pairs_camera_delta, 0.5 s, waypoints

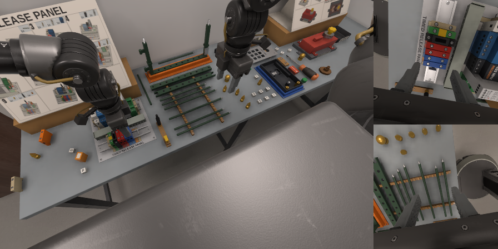R 133 -143 549, 0 49 87, 45 78 -43, 59. L -221 6 577, 0 48 87, -42 -79 44, 59. Base. Camera 1387, 0 -48 -88

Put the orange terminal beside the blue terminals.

R: position x=-2 y=+0 z=+0 rotation rx=+0.1 ry=-0.2 rz=+0.0 | L: position x=-100 y=-10 z=-17 rotation rx=+0.1 ry=-0.2 rz=-0.3 | base forward=+0 left=+0 turn_left=+0.0
